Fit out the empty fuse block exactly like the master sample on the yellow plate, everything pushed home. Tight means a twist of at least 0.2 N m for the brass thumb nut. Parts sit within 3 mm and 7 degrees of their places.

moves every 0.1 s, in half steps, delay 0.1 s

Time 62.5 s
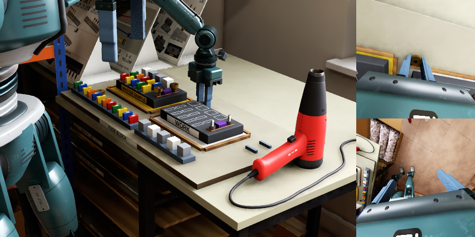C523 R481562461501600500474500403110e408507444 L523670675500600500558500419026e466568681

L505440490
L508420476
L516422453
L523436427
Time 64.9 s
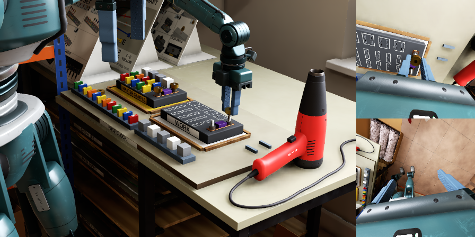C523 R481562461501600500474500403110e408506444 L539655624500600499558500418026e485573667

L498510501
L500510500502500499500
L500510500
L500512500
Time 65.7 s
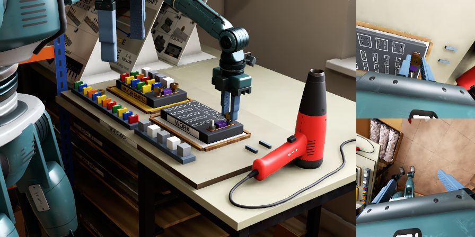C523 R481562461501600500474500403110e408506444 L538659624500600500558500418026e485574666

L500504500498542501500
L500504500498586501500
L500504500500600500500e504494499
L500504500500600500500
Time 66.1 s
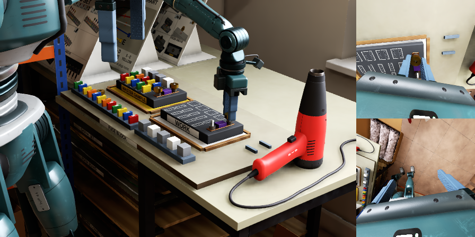C523 R481562461501600500474500403110e408506444 L538659624500600500511500401026e485574666

L500504500498602501500
L500504500498604501500
L500504500500604500500
L500502500500602500500e507496495
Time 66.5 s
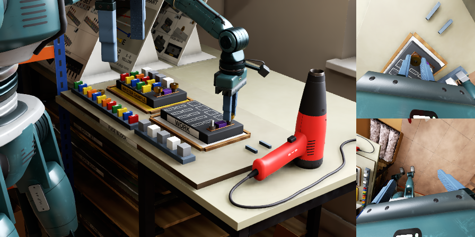C523 R481562461501600500474500403110e408506444 L538659624501600500439500421026e485573666

L500502500499602503500
L500502500499602503500
L500502500500604500500
L500502500500600500500
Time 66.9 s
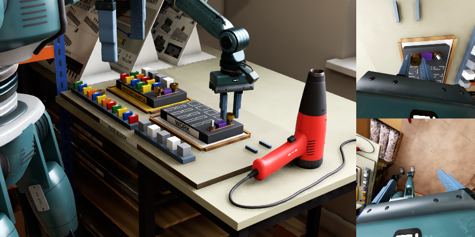C523 R481562461501600500474500403110e408506444 L538659624500600500401500487026e486573665

L501502502498600501500e504494499
L501502502498600501500
L501502502498602501500
L501502502498602501500
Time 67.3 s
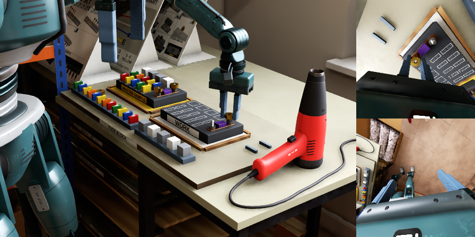C523 R481562461501600500474500403110e408507444 L538659624500600500420500560024e486572665

L501502502498600501500
L501502502500600500500e502496499
L501500502500600500500
L503500501498600501500
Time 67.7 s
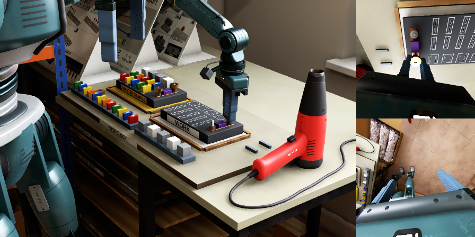C523 R481562461501600500474500403110e408506444 L538659624500600500475500597024e486572665

L503500501498602501500
L503500501498596501500e502494499
L503500501500558500500
hold
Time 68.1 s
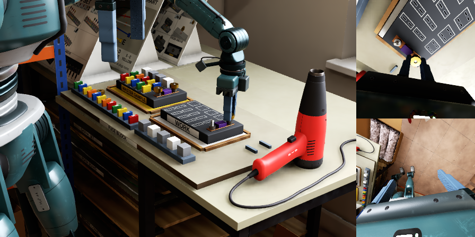C523 R481562461501600500474500403110e408506444 L538659624500600500544500590024e486571665

L501500502500502500500
hold
L501500502500500500510
hold
hold
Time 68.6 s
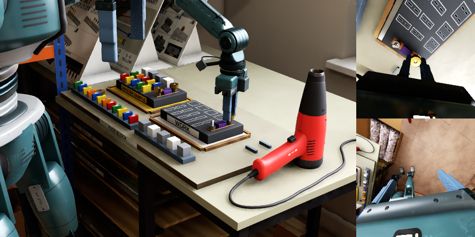C523 R481562461501600500474500403110e408506444 L538659624500600500548500588031e486571665

hold
L499500498500492500500
L499500498500454500500
L499500498500412500500
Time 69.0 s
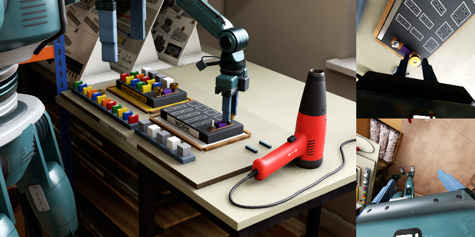C523 R481562461501600500474500403110e408506444 L538659624500600500541500591034e486571665

L500500500502394499500
L503500501502394499500e500498500
L502502499500392500500
L499500498500392500500
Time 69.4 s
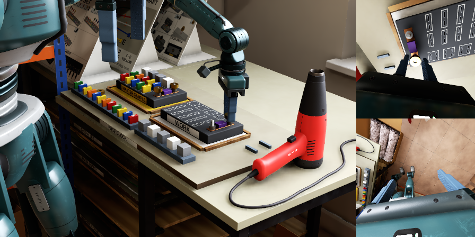C523 R481562461501600500474500403110e408507444 L539660624500600500465500594034e486572665

L499500498502392499500
L500500500502392499500e500498500
L500500500502392499500
L500500500502392499500
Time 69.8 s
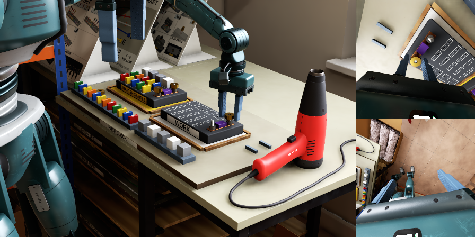C523 R481562461501600500474500403110e408506444 L538660624500600500407500537034e486572665

L500500500500392500500
L500500500500392500500
L500500500502390499500e502498499
L500500500502394499500
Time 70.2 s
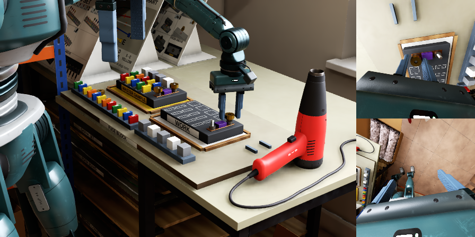C523 R481562461501600500474500403110e408507444 L538660624500600500410500456034e486573665

L500500500500394500500
L498500501500392500500
L498500501502392499500
L502500499502394499500e500496500
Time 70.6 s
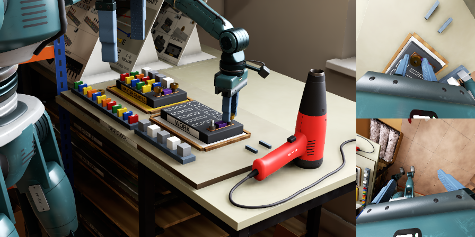C523 R481562461501600500474500403110e408507444 L538659624500600500471500404034e485574666

L500502500500392500500
L500500500500392500500
L500500500502392499500
L500500500502390499500
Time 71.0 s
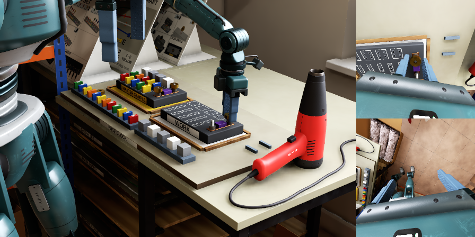C523 R481562461501600500474500403110e408506444 L538660624500600500550500413034e485574666

L499500498502392499500e500500500
L500500500502392499500
L500500500500392500500
L500500500500394500500
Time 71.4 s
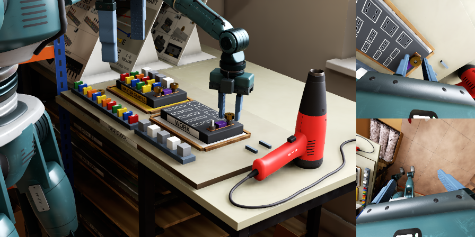C523 R481562461501600500474500403110e408507444 L539660624500600500595500469034e485575666

L500500500502392499500e500498500
L500500500502400499500
L500500500500438500500
L500502500500478500500
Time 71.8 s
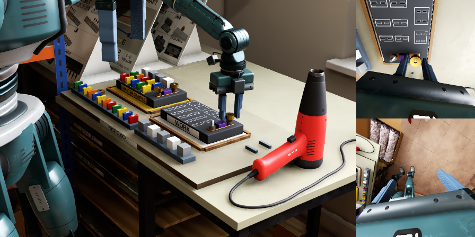C523 R481562461501600500474500403110e408506444 L538660624500600500586500551034e485575666

hold
L500500500500500500466
hold
hold
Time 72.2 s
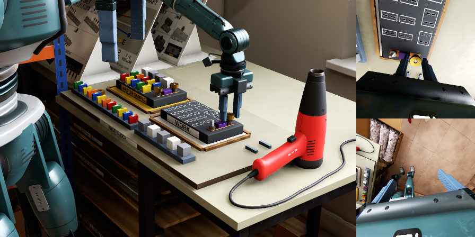C523 R481562461501600500474500403110e408506444 L539660624500600500584500555027e485576666

hold
L500498500500508500500
L500498500500546500500
L500498500500588500500
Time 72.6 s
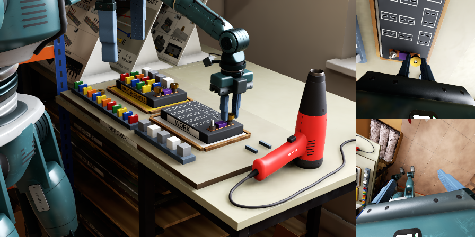C523 R481562461501600500474500403110e408506444 L538660624500600500587500549026e485576666

L500498500498604501500
L500498500498608501500e504494499
L500498500498610501500
L500498500498608501500
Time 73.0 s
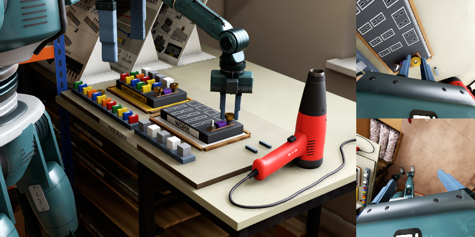C523 R481562461501600500474500403110e408506444 L538660624500600500596500471026e485575666

L500498500498606501500
L500498500498608501500e504492499
L500498500500608500500
L500498500500608500500
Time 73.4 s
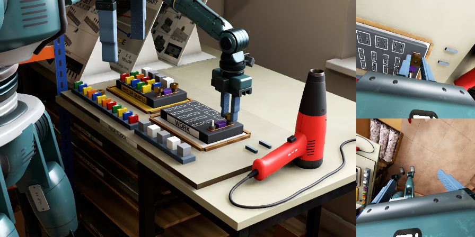C523 R481562461501600500474500403110e408506444 L538660624500600500544500410026e485574666

L500498500498608501500
L500498500498608501500
L502498499500608500500e504492499
L502498499500608500500
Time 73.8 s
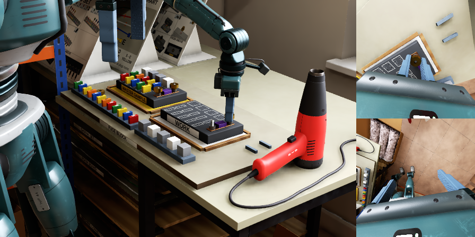C523 R481562461501600500474500403110e408506444 L538660624500600500465500407026e486573666

L502498499498610501500
L502498499498608501500
L500498500498608501500
L500498500498608501500e506492498
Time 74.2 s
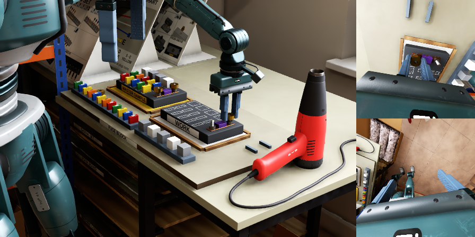C523 R481562461501600500474500403110e408506444 L538660624500600500411500454026e486573665

L500498500498608501500
L500498500498608501500
L500498500498610501500
L500498500500608500500
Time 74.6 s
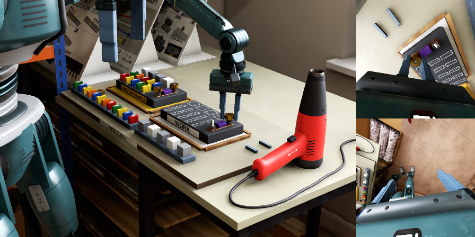C523 R481562461501600500474500403110e408507444 L538660624500600500406500534026e486572666

L500496500500608500500
L500496500501606502500e502492499
L500496500499608503500
L500496500498608501500
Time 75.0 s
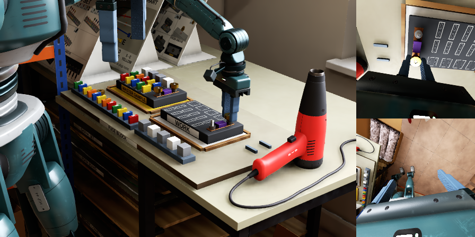C523 R481562461501600500474500403110e408506444 L538660624500600500471500596026e486572665

L500496500500610500500
L500496500500600500500e504490499
L500496500498562501500
L501496502500520500500
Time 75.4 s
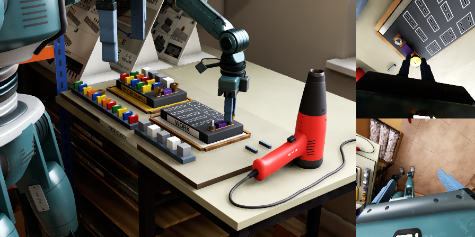C523 R481562461501600500474500403110e408506444 L538660624500600500540500592026e487571665

hold
hold
L501496502500500500510
L501496502500500500508
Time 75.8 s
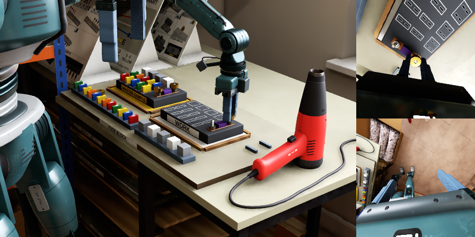C523 R481562461501600500474500403110e408506444 L539660624500600500549500587029e487571665

hold
hold
L499502498500474500500
L499502498502432499500
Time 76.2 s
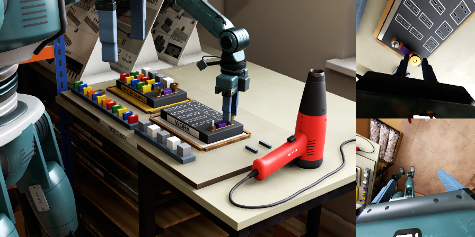C523 R481562461501600500474500403110e408506444 L539659624500600500542500591034e487571665

L498500501502402499500
L498500501500392500500
L500500500502390499500
L500502500502392499500e500498500
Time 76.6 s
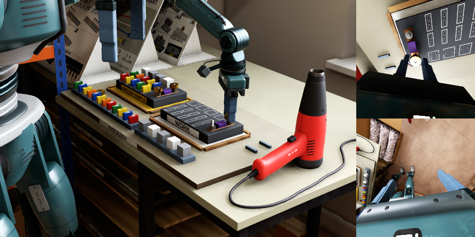C523 R481562461501600500474500403110e408507444 L538659624500600500465500594034e486572665

L500500500502392499500
L500500500502392499500
L500500500502392499500
L500500500500392500500e500500500
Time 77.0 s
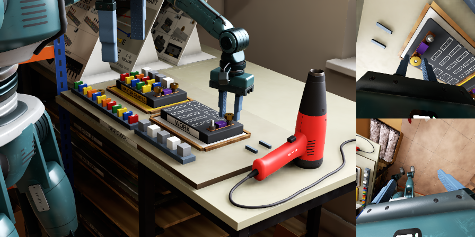C523 R481562461501600500474500403110e408506444 L538660624500600500408500538034e486573665

L500500500500392500500
L500500500502390499500
L500500500502392499500
L500500500502392499500e500500500
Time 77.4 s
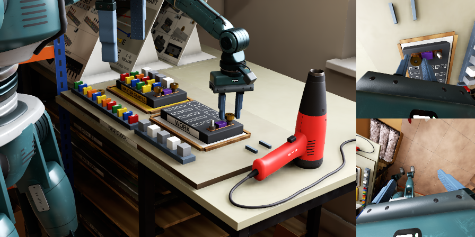C523 R481562461501600500474500403110e408506444 L539659624500600500410500457034e486573665

L500500500502392499500
L499500498502394499500
L497500499500392500500
L500500500499392498500e497500503
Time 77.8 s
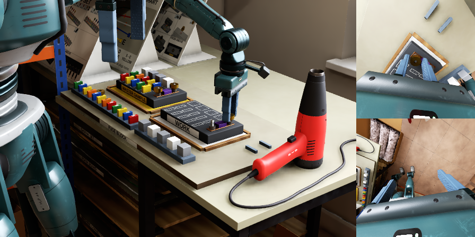C523 R481562461501600500474500403110e408506444 L538659624500600500470500405034e485574666

L501500502502390499500
L500500500502394499500
L500500500502392499500
L500500500500392500500e500498500
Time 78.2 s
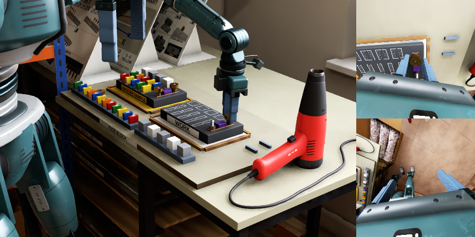C523 R481562461501600500474500403110e408507444 L538660624500600500550500413034e485575666

L500500500500392500500
L502500499502392499500
L500500500502390499500
L500500500502390499500
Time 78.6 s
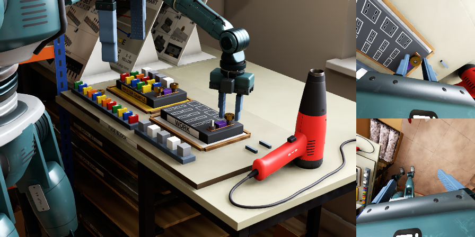C523 R481562461501600500474500403110e408506444 L539660624500600500595500468034e485575666

L500500500502394499500e502498499
L499500498501394497500
L499500498499416498500
L498500501500460500500
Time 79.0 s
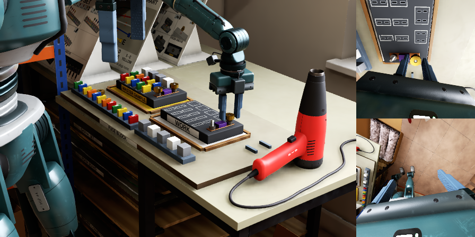C523 R481562461501600500474500403110e408507444 L538660624500600500589500546034e485575666

L501500502
hold
L500500500500500500466
L500500500
hold
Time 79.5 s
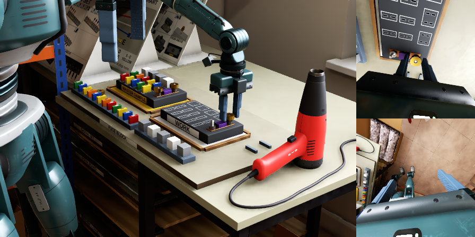C523 R481562461501600500474500403110e408507444 L538660624500600500584500555029e485576666

hold
hold
hold
L500500500500526500500
L500500500498570501500
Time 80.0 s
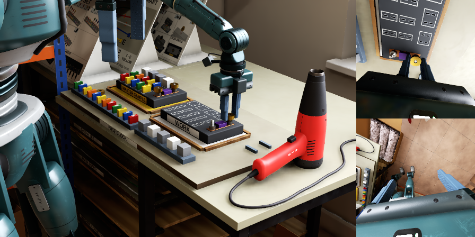C523 R481562461501600500474500403110e408506444 L538660624500600500584500555026e485576666

L500500500498598501500
L500500500498606501500e504492499
L500500500498606501500
L500500500500608500500
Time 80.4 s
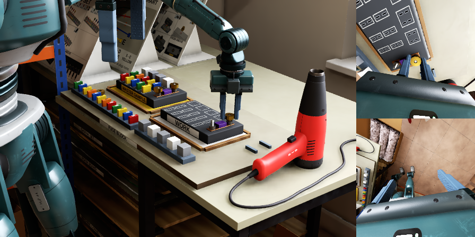C523 R481562461501600500474500403110e408506444 L538660624500600500598500482026e485575666

L500500500500608500500
L500500500499608503500
L500500500499610503500e504494499
L500500500500608500500
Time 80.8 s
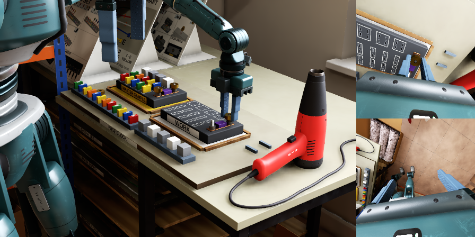C523 R481562461501600500474500403110e408507444 L538660624500600500554500416026e485574666

L500500500500608500500
L500498500498606501500
L500498500498608501500e504494499
L500498500498610501500
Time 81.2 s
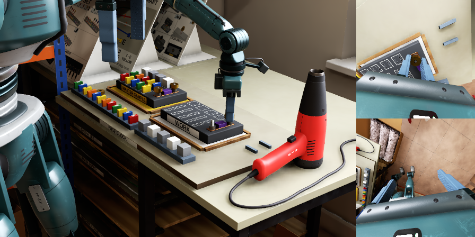C523 R481562461501600500474500403110e408507444 L538660624500600500485500401026e485574666

L500498500498608501500
L500498500498608501500
L500498500498608501500e502494499
L500498500500606500500
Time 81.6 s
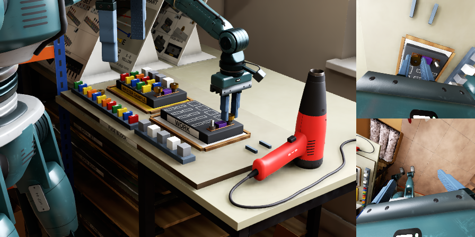C523 R481562461501600500474500403110e408506444 L538660624500600500411500454026e486573666

L500498500500608500500
L500498500499608503500
L500498500499608503500e502494499
L500498500500608500500
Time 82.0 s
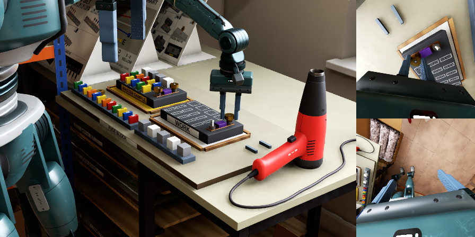C523 R481562461501600500474500403110e408506444 L538660624500600500406500534026e486572665

L500498500500608500500
L500498500498610501500
L500498500498610501500e504492499
L500498500500606500500
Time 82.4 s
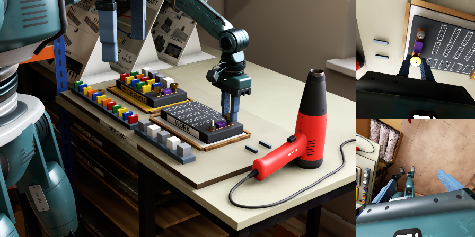C523 R481562461501600500474500403110e408507444 L538660624500600500453500588026e486572665

L500498500500608500500
L501498502498608501500
L501498502498584501500
L501498502500540500500
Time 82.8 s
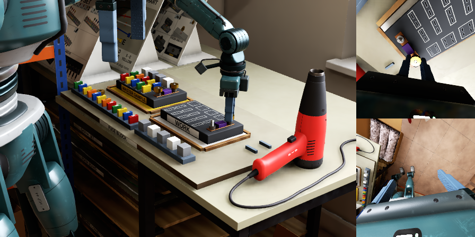C523 R481562461501600500474500403110e408507444 L538660624500600500539500592026e486572665

L501498502500510500500
hold
hold
L501498502500498500510
